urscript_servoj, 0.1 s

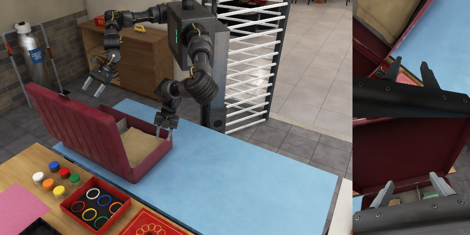R joints 92 -7 -100 85 -46 -40 128, 609 182 401, 67 45 -60, 62 -78 11, 83. L joints 84 79 -121 141 -60 -42 33, 293 425 228, 24 6 -97, -92 34 -21, 45. Torso joints 937. Base. Camera 445 1483 1104, -17 -80 -58, -97 22 -3
servoj([1.6050, -0.1214, -1.7521, 1.4776, -0.7952, -0.7058, 2.2325]) # right
rq_move(62) # right
servoj([1.4640, 1.3726, -2.1100, 2.4653, -1.0409, -0.7391, 0.5847]) # left
rq_move(151) # left
set_torso([0.937])
set_base([0.000, 0.000, 0.0000])

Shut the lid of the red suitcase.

servoj([1.6251, -0.1508, -1.7741, 1.3975, -0.6128, -0.6817, 2.1434]) # right
rq_move(57) # right
servoj([1.4277, 1.5303, -2.1408, 2.4855, -0.9774, -0.7687, 0.4690]) # left
set_base([0.000, 0.000, -0.0006])
